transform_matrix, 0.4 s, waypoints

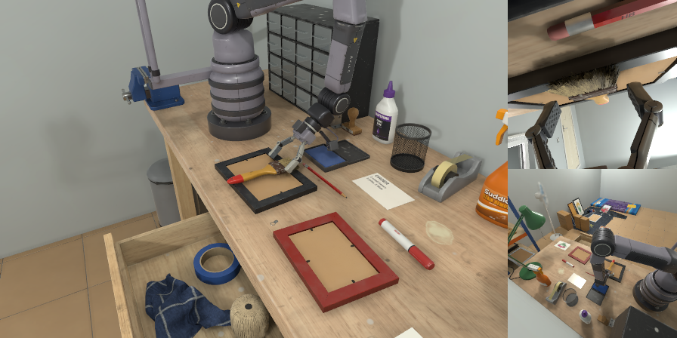R 308 -20 915, 1 -77 -64, 100 0 1, 71. Camera 1005 -395 1392, -78 34 -53, 43 90 -5
matrix: 0.005 1.000 0.009 0.308 0.643 0.004 -0.766 -0.020 -0.766 0.010 -0.643 0.915; gripper: 0.071

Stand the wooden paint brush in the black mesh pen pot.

matrix: 0.005 1.000 0.010 0.308 0.644 0.005 -0.765 -0.024 -0.765 0.010 -0.644 0.909
